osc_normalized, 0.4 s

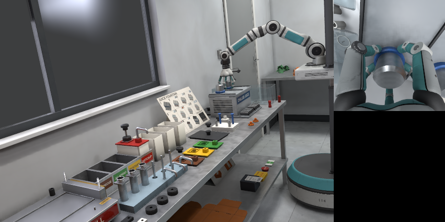R 682 219 197, 0 0 -100, 59 81 0, 69, tips 0 -42 146, 40 -13 146, 25 35 146, -25 35 146, -40 -13 146. Base. Camera -349 2556 616, 57 -80 -21, -82 -55 -14

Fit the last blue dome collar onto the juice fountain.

[-0.001, 0.000, -0.016, 0.000, 0.000, 0.000, 0.06, 0.000, -0.118, 0.035, 0.152, -0.054, 0.052, 0.106, 0.138, 0.054, -0.096, 0.128, 0.052, -0.152, -0.047, 0.052, 0.000, 0.000, 0.000]
